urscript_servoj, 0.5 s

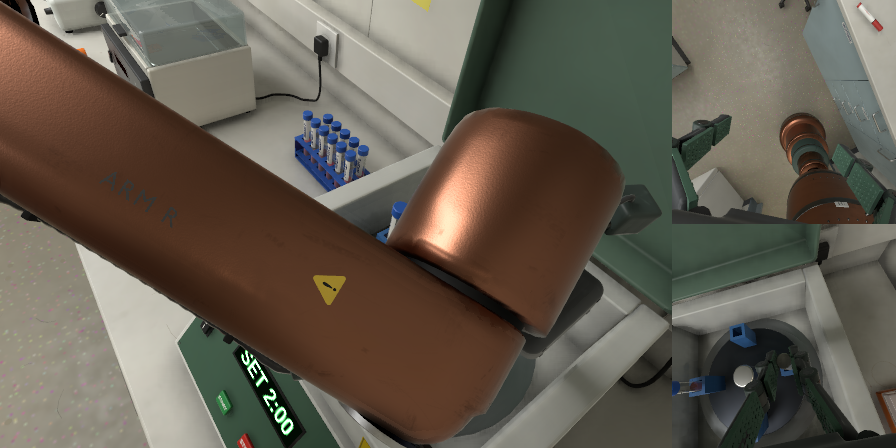R joints 119 19 118 115 103 58 -73, 504 -681 253, 38 -37 -84, -70 -71 0, 19. L joints 135 83 -111 84 -58 104 -156, 485 349 434, 0 0 -100, 0 -100 0, 138. Torso joints 435. Camera 264 -524 608, 66 7 -75, 18 -98 6
servoj([2.0735, 0.3388, 2.0593, 2.0154, 1.7959, 1.0039, -1.2814]) # right
rq_move(220) # right
servoj([2.3637, 1.4469, -1.9411, 1.4691, -1.0115, 1.8127, -2.7301]) # left
rq_move(0) # left
set_torso([0.435])

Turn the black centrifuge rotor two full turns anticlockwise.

servoj([2.0720, 0.3389, 2.0612, 2.0153, 1.7985, 1.0036, -1.2822]) # right
rq_move(189) # right
